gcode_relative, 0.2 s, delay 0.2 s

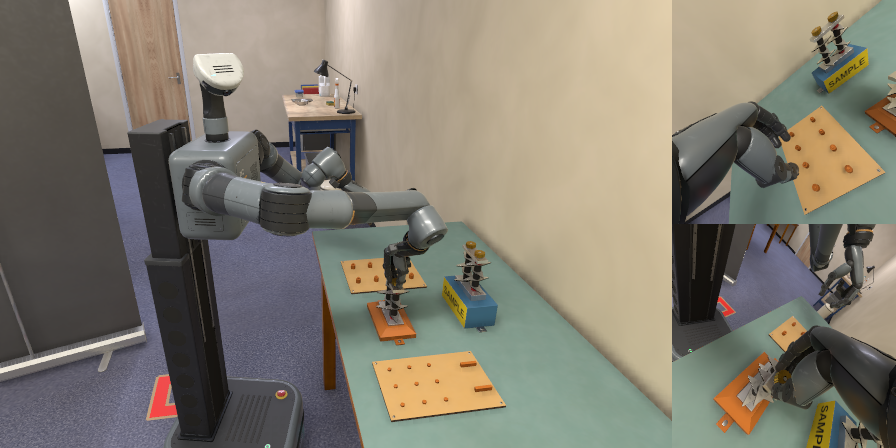R 546 -146 155, 0 -1 -100, -45 89 -1, 19, tips 16 27 123, 25 60 125, 6 64 125, -13 41 58. L 446 136 204, 0 -1 -100, -97 -25 0, 35, tips 17 -21 124, 26 -72 124, 6 -73 124, -13 -40 67. Base. Camera 477 -1142 754, -8 91 -40, 100 9 0

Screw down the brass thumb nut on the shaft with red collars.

T1 G91 G1 X1.2 Y0.0 Z0.0 A0.0 B0.1 C-16.2 S4.1
T2 G91 G1 X0.0 Y0.0 Z0.0 A0.0 B0.0 C0.0 S35.3
